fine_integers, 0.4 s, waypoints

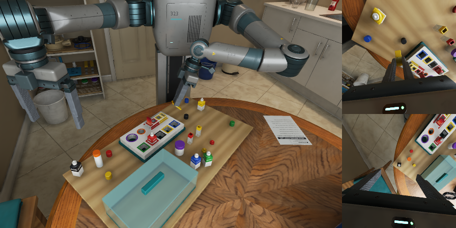R 647 -480 1014, 0 0 -100, 35 94 0, 128. L 369 -79 852, -1 -32 -95, 100 -3 0, 21. Camera 1129 -252 1382, -78 15 -61, 17 99 3
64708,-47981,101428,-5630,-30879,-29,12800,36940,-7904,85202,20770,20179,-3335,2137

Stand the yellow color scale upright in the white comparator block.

64689,-48002,101417,-5633,-30874,-26,12800,38994,-11565,86679,12636,19689,-5930,1106
